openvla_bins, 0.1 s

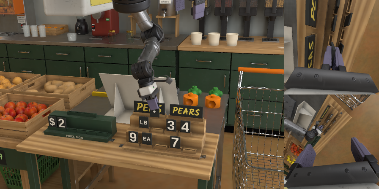R 163 -295 1175, 10 81 57, 53 45 -72, 94. L 55 52 1495, 33 92 22, -31 33 -89, 6. Camera 741, -3 -94 -34

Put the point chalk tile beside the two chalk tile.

128 128 128 128 128 128 255 119 121 128 128 128 128 1
